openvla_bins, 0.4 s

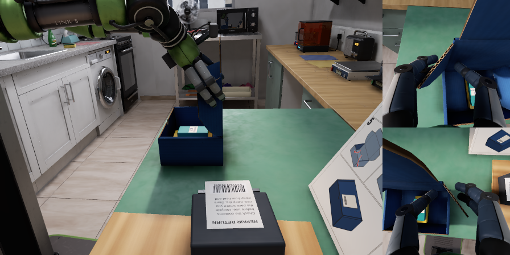R 51 -75 616, 58 75 32, 1 38 -93, 36, tips 0 -26 146, 12 25 146, -12 29 146. L 75 -144 827, 73 68 11, -22 39 -90, 31, tips 0 24 145, 12 -23 146, -12 -25 146. Base. Camera 351, -5 -92 -38

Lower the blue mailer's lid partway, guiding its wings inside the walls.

117 130 121 128 114 126 68 128 128 128 128 128 128 128 127 128 116 123 138 129 139 137 67 128 128 128 128 128 128 128 128 128 128 128 128
